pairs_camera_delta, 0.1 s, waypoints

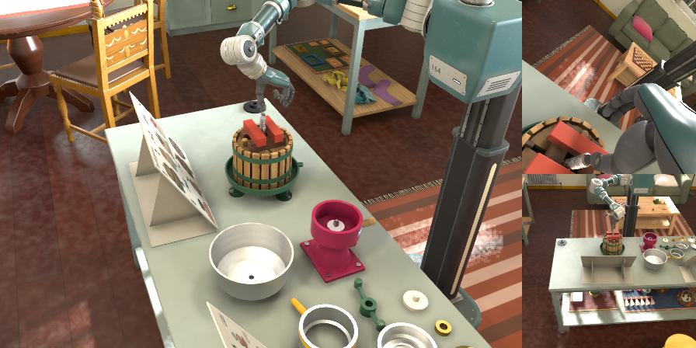R 36 -200 1424, 3 78 62, 90 -29 32, 51, tips 15 14 124, 24 80 126, 6 80 125, -10 41 65, -21 39 59. Base. Camera 980, 1 -80 -60

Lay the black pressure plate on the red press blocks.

position x=-3 y=-20 z=+25 rotation rx=+0.1 ry=-3.8 rz=-3.3 grip=+3 thumb thumb_x=+0 thumb_y=-1 thumb_z=+0 index index_x=+0 index_y=+1 index_z=+0 middle middle_x=+0 middle_y=+1 middle_z=+0 ring ring_x=+0 ring_y=+0 ring_z=+1 little little_x=+0 little_y=+0 little_z=+0 | base forward=+1 left=+0 turn_left=+0.0
